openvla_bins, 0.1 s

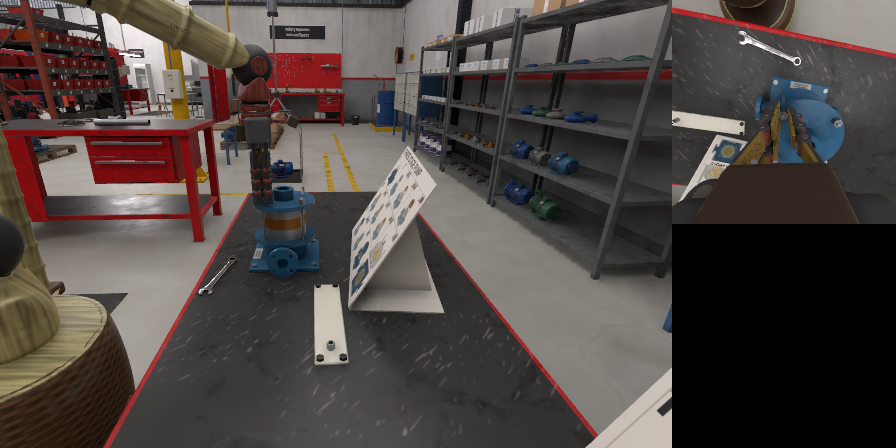R -172 -67 867, 0 93 37, -27 -35 90, 12. Camera 435, 1 -93 -36

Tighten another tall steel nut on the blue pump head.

128 128 128 128 149 136 17
